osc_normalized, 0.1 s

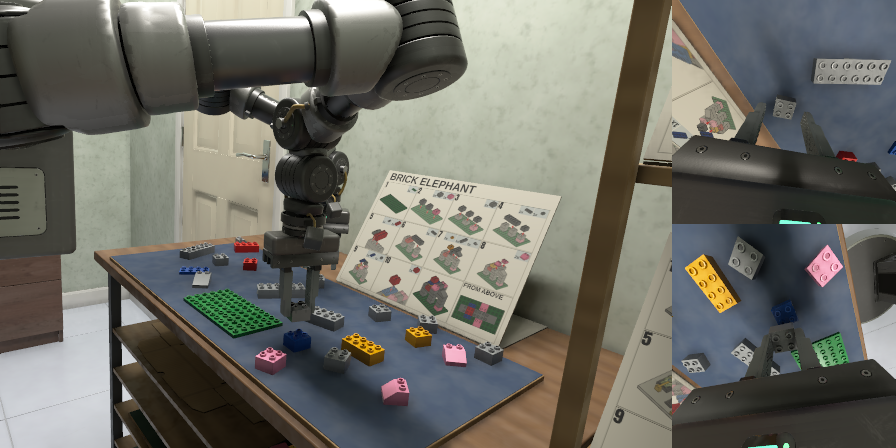R 442 -175 849, 0 0 -100, -98 18 0, 31. L 628 23 845, 0 0 -100, -82 58 0, 50. Base. Camera 44 -755 1127, 61 77 -19, 79 -61 8

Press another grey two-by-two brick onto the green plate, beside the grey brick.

[-0.067, 0.114, -0.004, -0.002, -0.004, 0.091, 1.00, 0.000, 0.000, 0.000, 0.000, 0.000, 0.000, 0.09, 0.000, 0.000, 0.000]
